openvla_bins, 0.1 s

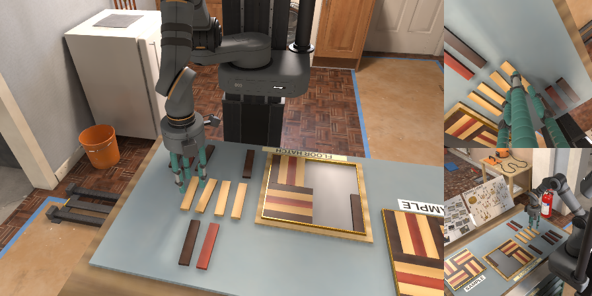R -84 90 844, 4 77 64, -98 -10 18, 47. Base. Camera 667, -4 -77 -64

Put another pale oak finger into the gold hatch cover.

127 128 128 128 128 128 93 128 128 128
